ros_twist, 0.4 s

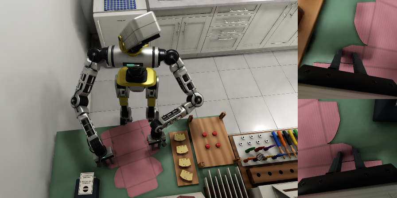R 601 -140 17, 30 22 -93, 37 -92 -10, 31. L 495 152 17, 36 2 -93, 31 -95 9, 31. Base. Camera 833 101 1266, -49 0 -87, -3 100 1

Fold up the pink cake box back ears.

right_twist: {linear: {x: -0.040, y: -0.039, z: 0.005}, angular: {x: 0.00, y: 0.00, z: -0.31}}
right_gripper: {position: 0.030}
left_twist: {linear: {x: 0.046, y: -0.017, z: 0.005}, angular: {x: 0.00, y: -0.01, z: -0.29}}
left_gripper: {position: 0.030}
cmd_vel: {linear: {x: 0.000, y: 0.000}, angular: {z: 0.000}}
